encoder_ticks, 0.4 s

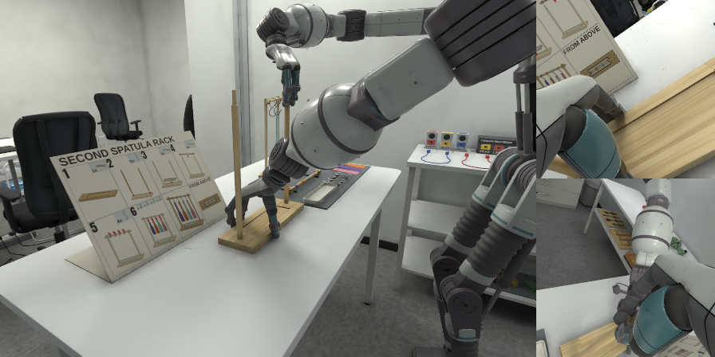R joints 104 20 -97 84 125 -65 -62, 635 128 361, 0 -2 -100, -46 89 -1, 1, tips 22 48 152, 33 64 153, 8 74 154. L joints 75 58 -101 93 36 -29 56, 682 329 20, 1 -1 -100, -97 23 -1, 108, tips 22 7 153, 29 -123 156, 6 -119 155. Torso joints 550. Base. Camera 420 1089 420, 27 -91 -30, -96 -28 -1
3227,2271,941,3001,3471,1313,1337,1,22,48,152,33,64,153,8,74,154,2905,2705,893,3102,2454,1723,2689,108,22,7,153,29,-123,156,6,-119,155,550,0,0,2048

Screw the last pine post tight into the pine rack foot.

3341,2326,799,3161,3317,1613,1833,0,22,63,147,32,60,152,8,63,150,2910,2701,886,3097,2470,1720,2680,93,22,-12,156,29,-118,157,5,-113,155,549,0,0,2048
